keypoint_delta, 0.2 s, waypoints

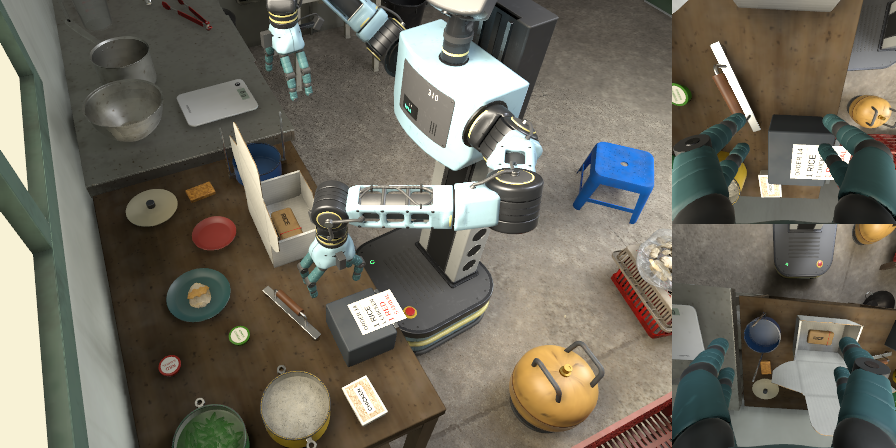R -107 681 1007, 0 100 0, 49 0 -87, 112, tips 19 -66 131, 19 66 131, -19 66 131, -19 -66 131. L -7 884 599, -1 100 0, 90 1 43, 80, tips 19 48 131, 19 -48 131, -19 -48 131, -19 48 131. Base. Camera 1012, 0 77 64, 100 0 0

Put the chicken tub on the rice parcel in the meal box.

R500500500 L519501435504501501497501495t500500500i500500500m500500500r500500500
